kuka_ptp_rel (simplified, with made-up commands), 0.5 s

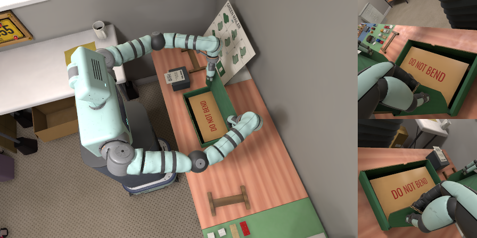R joints 69 31 -45 49 128 -114 -48, 558 -160 1048, 6 -15 -99, -37 92 -16, 0, tips 14 33 104, 18 42 105, 4 44 104. L joints 68 37 -50 59 129 -106 -42, 544 160 1047, 5 16 -99, 28 94 17, 0, tips 17 -34 104, 17 -44 104, 4 -39 101. Torso joints 367. Base. Camera 237 -521 2202, 6 39 -92, 96 -28 -5

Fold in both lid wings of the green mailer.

R: PTP_REL {A1 -6.87, A2 5.88, A3 3.39, A4 11.81, A5 -5.60, A6 15.66, A7 13.27}
L: PTP_REL {A1 -6.32, A2 5.80, A3 3.24, A4 10.88, A5 -7.32, A6 16.16, A7 13.33}
L: SET_thumb({thumb_x -1.5, thumb_y 0.7, thumb_z 1.3})
L: SET_middle({middle_x -0.2, middle_y 1.1, middle_z -0.5})
